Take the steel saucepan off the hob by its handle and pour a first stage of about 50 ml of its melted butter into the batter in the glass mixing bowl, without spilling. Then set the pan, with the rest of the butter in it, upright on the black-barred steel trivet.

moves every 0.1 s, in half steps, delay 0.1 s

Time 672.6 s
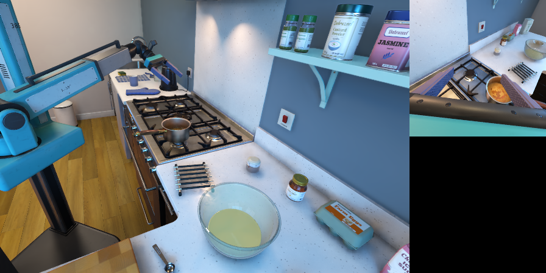C530 R464577544580551468459507409128e397547545

hold
R502500498506502499500
R503500493514506497500
R504500483528512496500
R505502474544520494500
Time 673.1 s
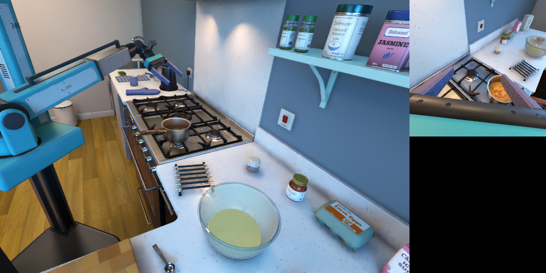C530 R464577544580552469457514411128e397547544

R505504466562532494500
R503506460576542493500
R501506457585550495500
R496506456590556499500
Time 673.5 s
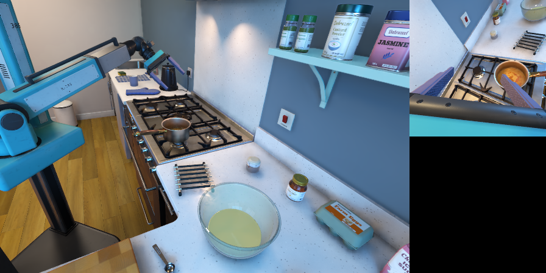C530 R465578536575562478439552441128e399542534

R493504459590560500500
R489504459589564503500
R487502462585568506500
R484504463582572508500
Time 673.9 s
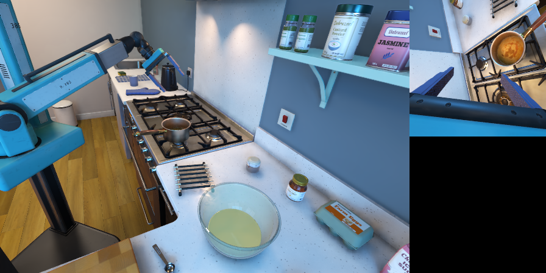C530 R463579528567574491427567513128e402536517

R482504463579574513500
R482504463577576516500
R482500463573578517500
R480500464567578518500
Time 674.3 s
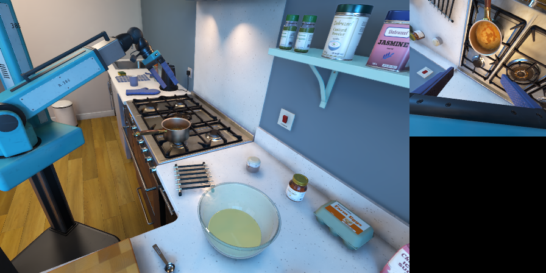C530 R460580520557582503448533579128e405532503

R480496466564578521500
R480490464562580523500
R480480464559582524500
R482472463555584525500
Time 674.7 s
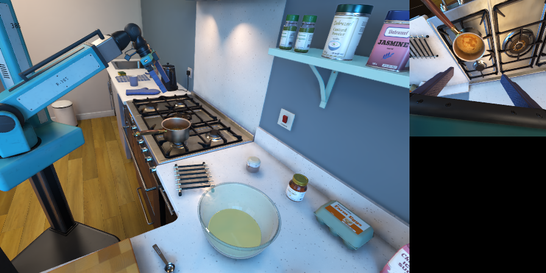C530 R455578512547587513501485599128e406529490

R482464465553584527500
R484456465551586528500
R486450464549586528500
R488448464545586529500
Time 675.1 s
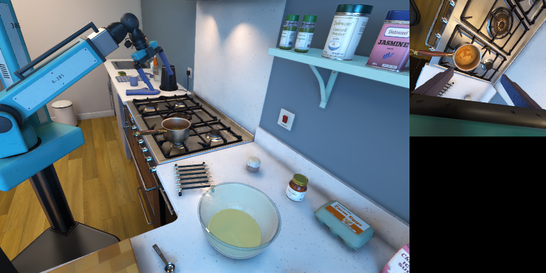C530 R452570505540590520561458567128e407521479

R490444463543586529500
R494440462539586530500
R496438462539586530500
R498438464538586531500
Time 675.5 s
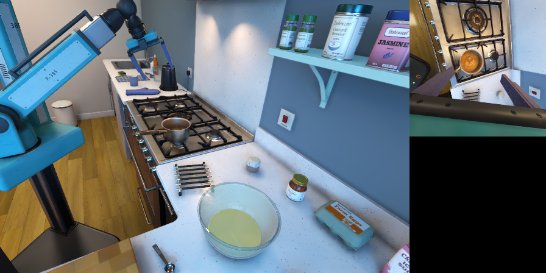C530 R450558497534591525593464505128e409511470

R500440465536584531500
R503446469531576528500
R504456472524566523500
R504468481516548517500
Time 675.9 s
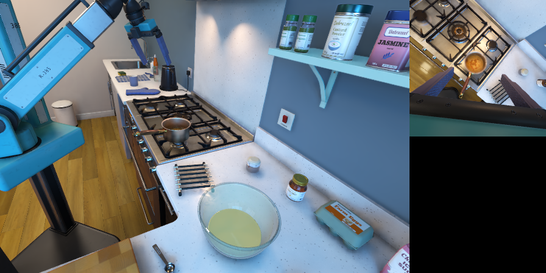C530 R450546490529591529583490446128e413499462

R503480487510532510500
R503490493505516505500
hold
hold
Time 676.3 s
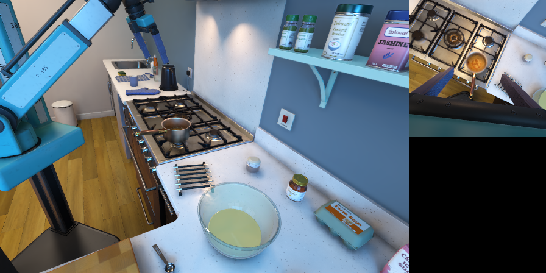C530 R451542487529591529571500429128e414495459

R500500500500500500500
R500504500
R500508500e502510500
R500516500e500516500
R500524500e500524500
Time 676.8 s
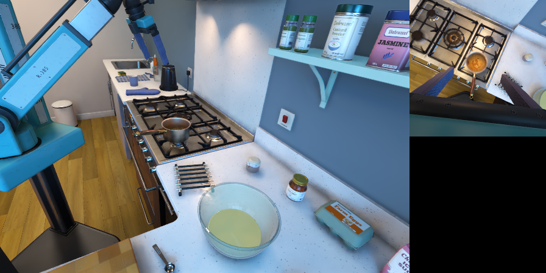C530 R450543487529591529571500429128e414496459

R500532500e500532500
R502538500e500538500
R502544500e500544500
R500548500e500548500
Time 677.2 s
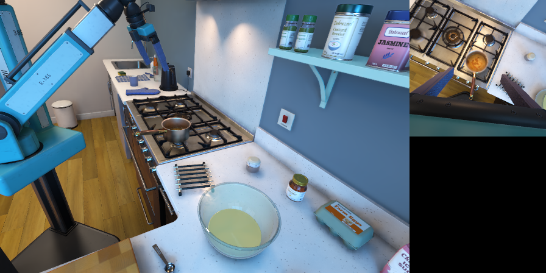C530 R451552487529591529571500429128e414505459

R500546500e500546500
R500538500e500540500
R500540500e500540500
R500542500e500542500
